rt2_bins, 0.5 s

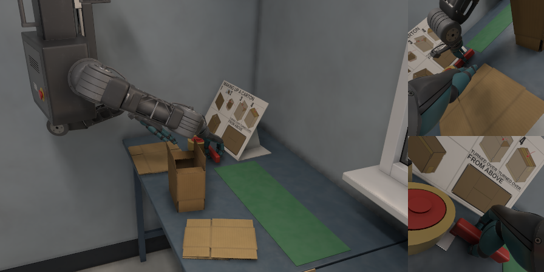R 619 -65 815, 0 0 -100, 98 -20 0, 18, tips 14 25 125, 21 60 125, 4 56 126, -13 57 122. L 366 58 885, -11 5 -99, -88 46 12, 30, tips 56 -104 75, 27 -144 97, 5 -153 102, -18 -142 102. Base. Camera -324 -1402 1652, 50 76 -41, 84 -55 1

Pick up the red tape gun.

0 127 128 131 114 130 133 255 131 145 121 127 118 125 128 124 125 129 128 127 128 128 128 128 128 128 176 128 128 128 128 128 128 128 128 128 128 128 128 128 128 128
